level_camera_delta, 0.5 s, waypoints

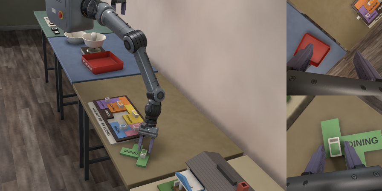R 101 1043 1236, -12 88 -46, -97 0 25, 45. L -112 588 2038, 2 100 -9, -56 -6 -83, 94. Base. Camera 1091, 4 51 86, 100 -9 0

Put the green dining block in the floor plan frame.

R498517491500500500460 L500500500 B500500500
